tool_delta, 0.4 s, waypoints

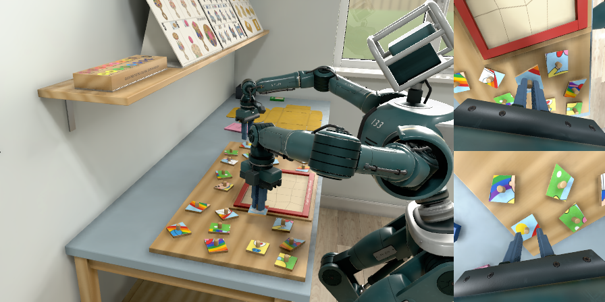R 97 561 1558, 1 100 -1, -63 0 -77, 30. L 100 549 956, -1 100 0, 71 1 -71, 11. Base. Camera 1409, 1 38 93, 100 -2 0

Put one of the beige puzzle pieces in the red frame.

R500500500 L588433490500501560489 B500500500
